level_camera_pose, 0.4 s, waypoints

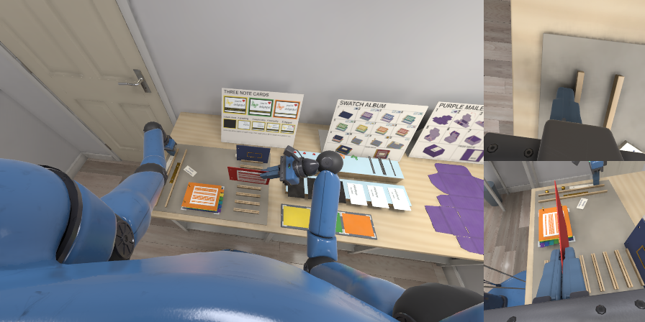R 85 589 321, -81 58 14, 14 -5 99, 5. L -389 820 582, 3 99 15, 98 0 -20, 0. Base. Head 11 57. Camera 843, 0 84 54, 100 0 0
R521647330419558514514495599005 L403705396503599515598500480000 B500500500 E500500

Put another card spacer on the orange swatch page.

R521647330419558514514495599000 L402701392502599513598500480028
